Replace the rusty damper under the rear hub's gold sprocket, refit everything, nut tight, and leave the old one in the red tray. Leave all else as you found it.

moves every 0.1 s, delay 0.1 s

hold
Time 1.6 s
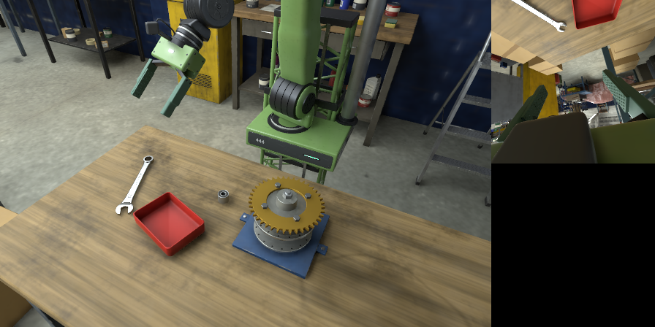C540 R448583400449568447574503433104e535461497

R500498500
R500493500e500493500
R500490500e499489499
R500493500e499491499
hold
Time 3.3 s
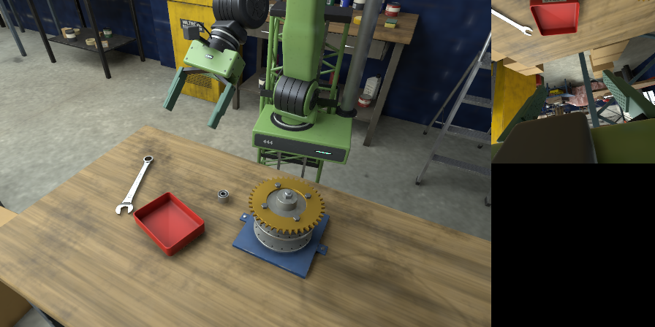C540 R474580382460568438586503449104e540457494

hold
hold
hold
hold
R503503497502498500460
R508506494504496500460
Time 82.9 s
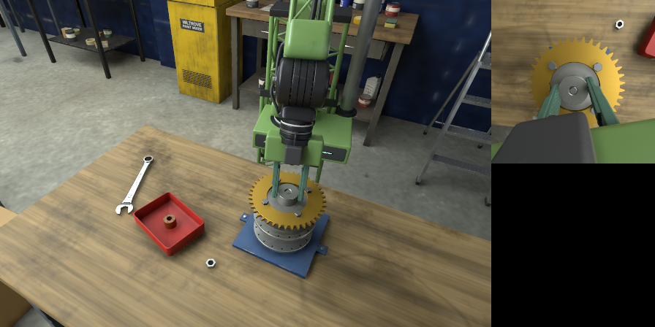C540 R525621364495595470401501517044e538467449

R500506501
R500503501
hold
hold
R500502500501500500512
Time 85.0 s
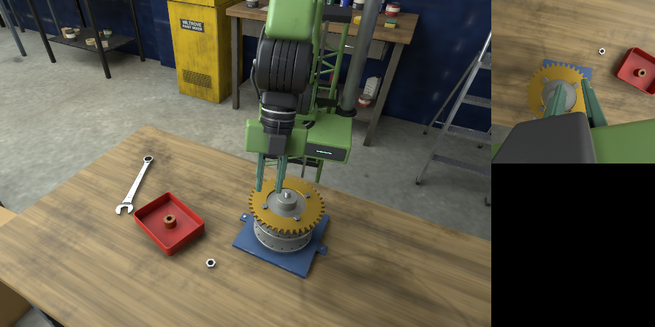C540 R511611356492594468400492500028e534466452

R456520478505487505500
R461528480508487504500
R468533485510486503500
R476537490510486501500
R484539495511486499500
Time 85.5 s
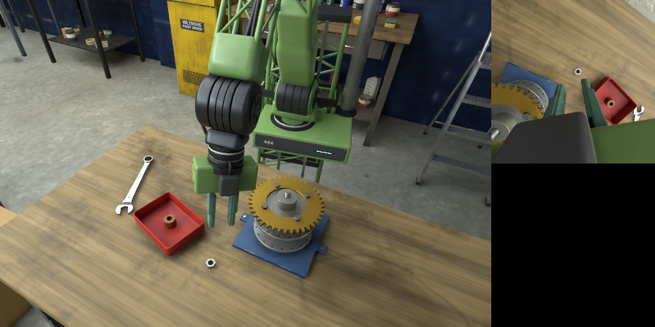C540 R489623344492597477405486473028e520476432

R491539498511487499500
R496534499510488498500
R499528501508490498500
R500520501506493498500
R501513502504495499500
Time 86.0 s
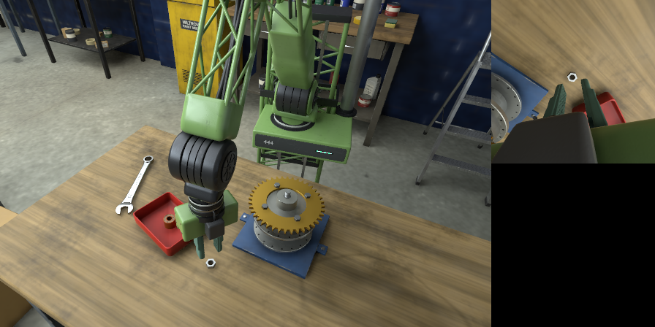C540 R484643343499600495414496449028e511489413

R500508502502497499500
R500504500501498499500
R500502500501499500500
hold
hold
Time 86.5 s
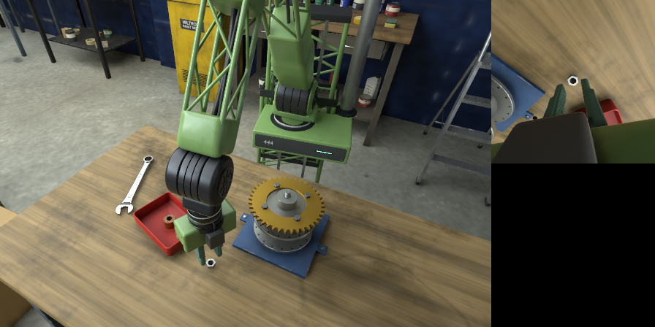C540 R484647343500600500417500444028e509492409

hold
R500508500
R500516500
R500517499
R501512500
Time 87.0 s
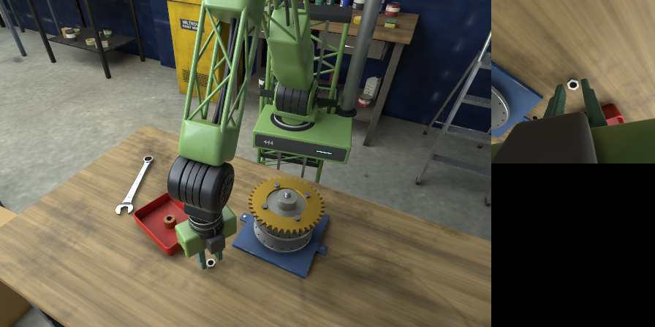C540 R484652343500600500417500444028e508494407

R500507500
R500504500
hold
hold
hold
R500500500500500500472
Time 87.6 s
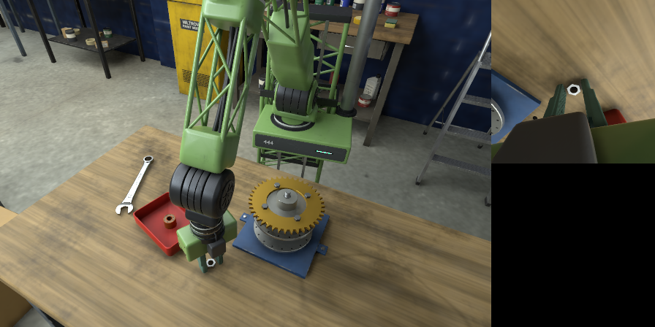C540 R484654343500600500417500444028e508496404

hold
hold
hold
hold
hold
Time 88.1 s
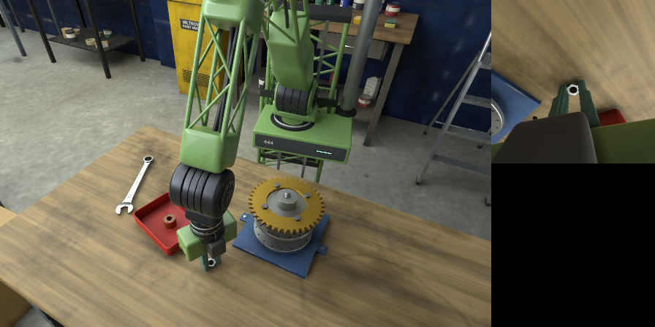C540 R484654343500600500417500444018e508496404

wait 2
R500494500
R500487500500499500500
R500480501500494500500
R501475501500489500500
R503468502500485500500
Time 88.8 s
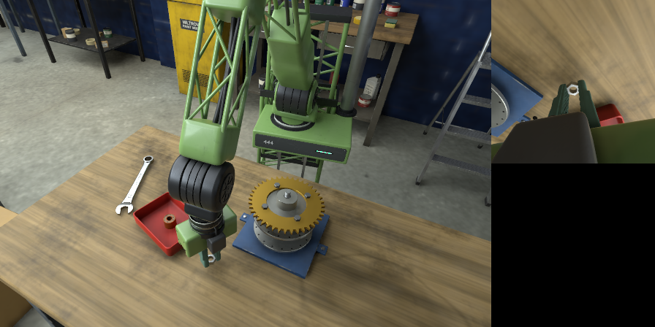C540 R484649343500600500420500441018e509493408

R506466503500483500500
R510467505500482500500
R514469507500482500500
R517472508500482500500
R519475509500482500500
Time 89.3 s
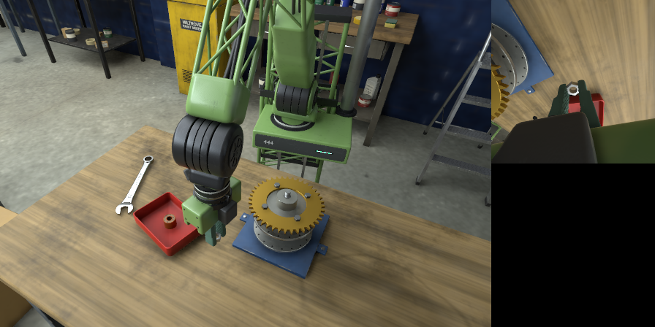C540 R488631346500600500443500418018e516483420

R521479511501483500500
R523481512501483500500
R524484513500482499500
R525486513500482499500
R525488513500482500500
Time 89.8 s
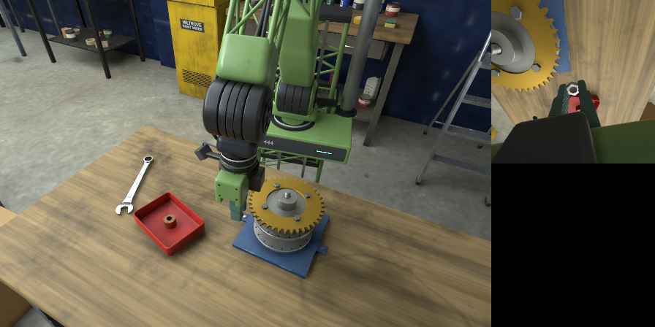C540 R500620352500600500474500403018e524476431

R525490513500482500500
R526490513500482500500
R526492514501482499500
R525492513501482499500
R524494513500483500500
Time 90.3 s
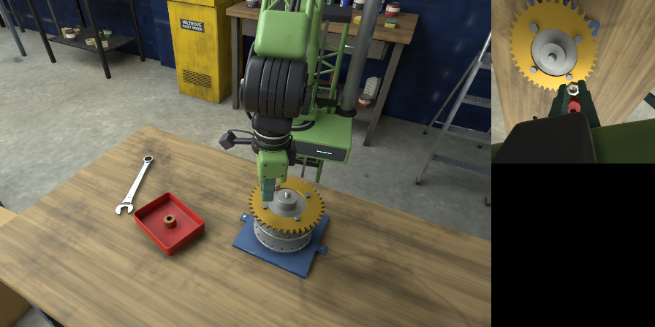C540 R516614361500600500512500401018e534469443

R522498511500486500500
R517501509500488500500
R510505505500491499500
R505506503500494499500
R502506501
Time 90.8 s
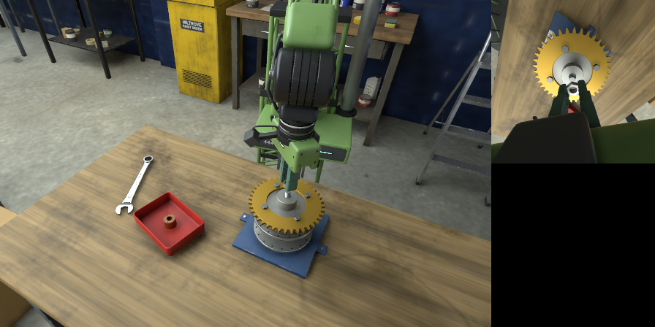C540 R525613366500600500534500406018e538468446

R501503500500499500500
R500501500
hold
hold
R499504500
R499507500501500501500
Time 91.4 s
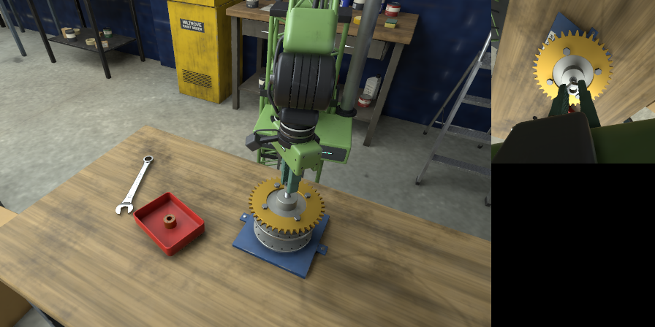C540 R525615366501600500537500407018e538468445

R500507500
R501504500
R500504500
R500504500
R500504500
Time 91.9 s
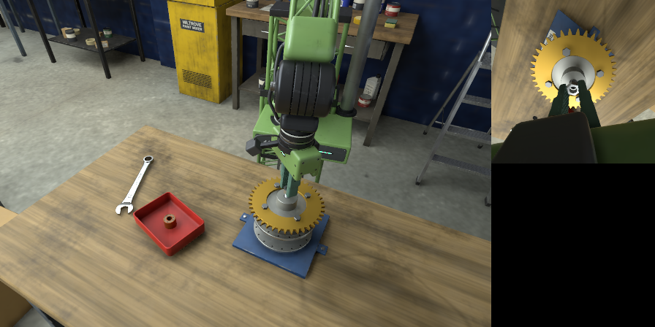C540 R525619366500600501537501407018e537470442

R500504500
hold
R500502500
hold
hold
R500502500500517500500
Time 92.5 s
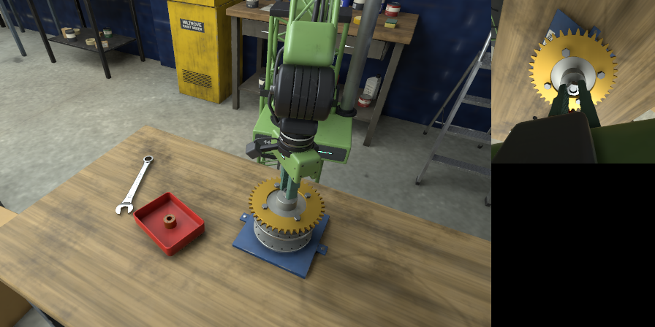C540 R525620366500600501537501407018e537470441

R500502500500534500500
R500502500500540500500
R500502500500541500500
R500502500500541501500
R500502500500540501500
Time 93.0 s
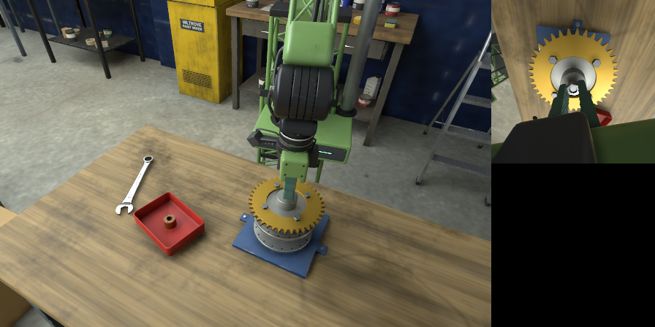C540 R525620366500600501482501402018e537470441

R500502500500540500500
R500502500500541500500
R500502500500541500500
R500502500500541500500
R500502500500541501500
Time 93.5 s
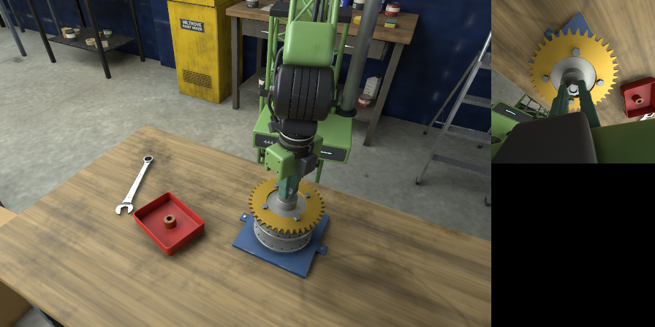C540 R525620366500600500418500442018e537470441

R500502500500540501500
R500502500500540500500
R500502500500541500500
R500502501500541500500
R500502500500541500500
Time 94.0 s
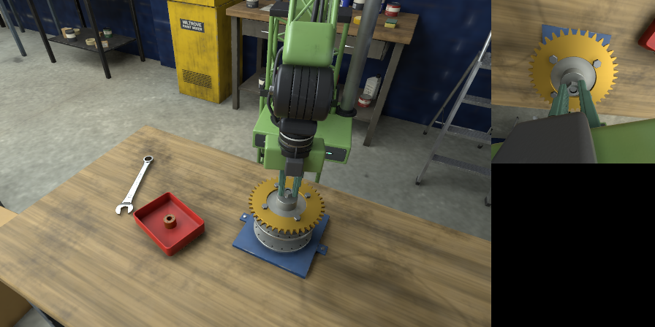C540 R525620366500600500401500516018e537470441

R500501500501541500500
R500501500500540500500
R500501500500540501500
R500501500500540501500
R500501500500540500500
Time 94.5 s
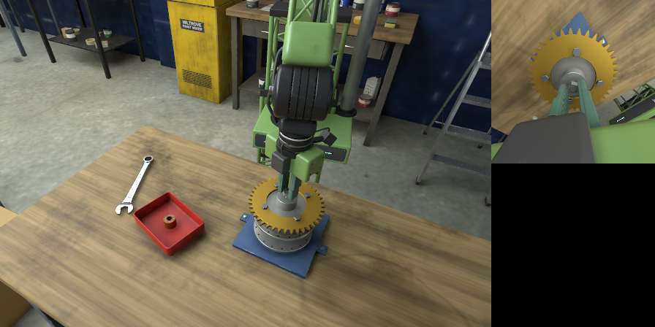C540 R525620366500600500440500580018e537470441

R500501500500540500500
R500501500500540501500
R500501500500540500500
R500501500500540500500
R500501500500540501500
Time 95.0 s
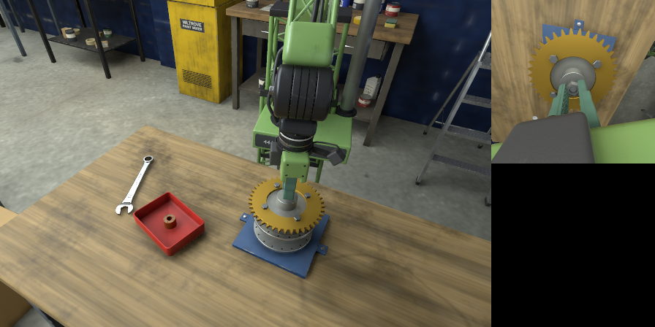C540 R525620366500600500514500599018e537470441

R500501500500540500500
R500501500500540500500
R500501500500532500500
R500501500500516500500
hold
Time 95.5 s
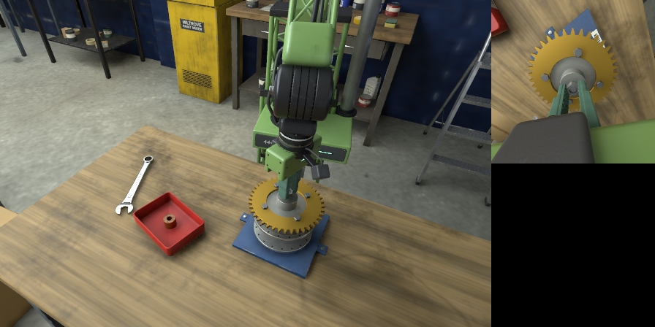C540 R525620366500600500576500565018e537470441

hold
R500501500500500500510
R500501500500500500508
hold
hold
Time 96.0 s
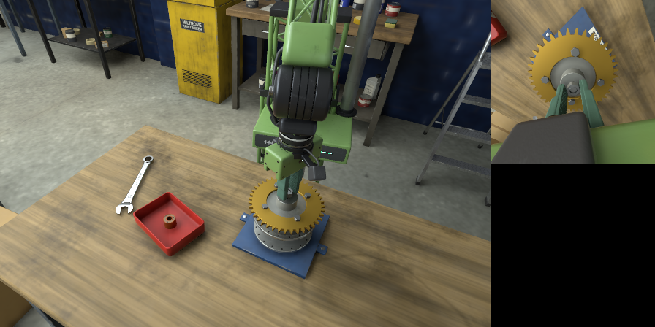C540 R525620366500600500579500562026e537470441

hold
R500502500
R500504500500498500500
R500503500500484500500
R500501500500468500500
R500500500500462500500
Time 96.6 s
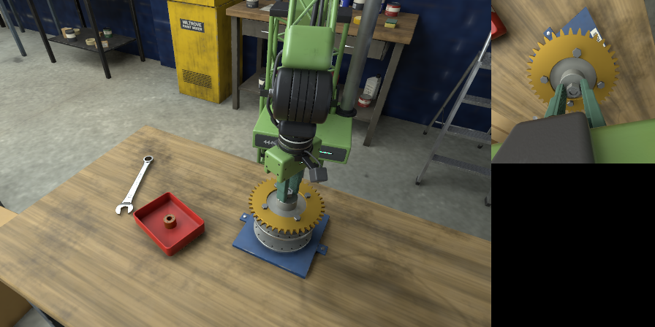C540 R525621366500600500571500570026e537470440

R500500500500460500500
R500500500500460500500
R500500500500460500500
R500500500500460500500
R500500500500460500500
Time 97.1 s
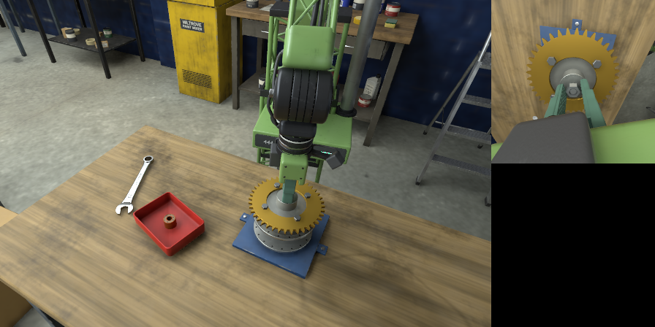C540 R525621366500600500503500600026e537470440

R500500500501460500500
R500500500501460500500
R500500500500460499500
R500500500500460499500
R500500500500460500500
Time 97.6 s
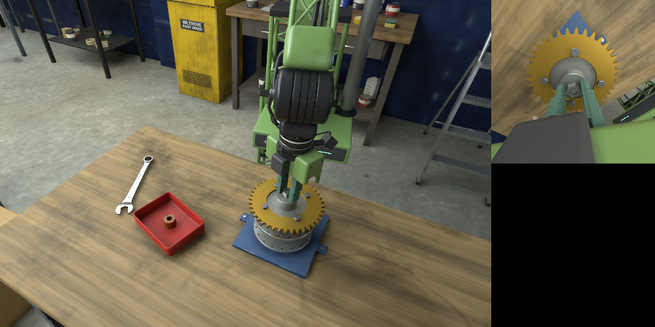C540 R525621366500600501432500574026e537470440

R500500500500460500500
R500500500500460500500
R500500500500460500500
R500500500500460499500
R500500500500460499500
